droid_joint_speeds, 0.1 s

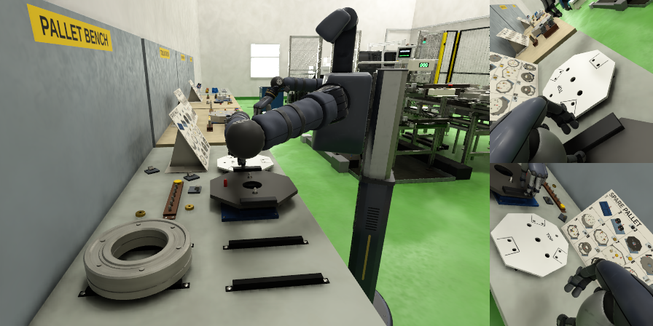R joints 89 85 -84 117 108 -60 -27, 440 -310 172, 0 0 -100, 57 82 0, 33, tips 15 23 124, 23 71 126, 6 71 125, -10 40 66, -22 40 60. L joints 72 64 -84 133 72 -50 10, 387 123 85, -1 -3 -100, -47 88 -2, 33, tips 15 -23 124, 24 -71 126, 6 -71 125, -10 -40 66, -21 -39 60. Torso joints 693. Base. Camera -13 1141 463, 34 -88 -32, -93 -36 0

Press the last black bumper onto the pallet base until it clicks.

[0.00, 0.00, 0.00, -0.01, 0.00, 0.00, -0.01, 0.66, 0.000, 0.000, 0.000, 0.000, 0.000, 0.000, 0.000, 0.000, 0.000, 0.000, 0.000, 0.000, 0.000, 0.000, 0.000, -0.07, -0.07, 0.06, 0.32, -0.78, -0.36, 1.19, 0.66, 0.000, 0.000, 0.000, 0.000, 0.000, 0.000, 0.000, 0.000, 0.000, 0.000, 0.000, 0.000, 0.000, 0.000, 0.000, 0.000, 0.000, 0.000, 0.00]
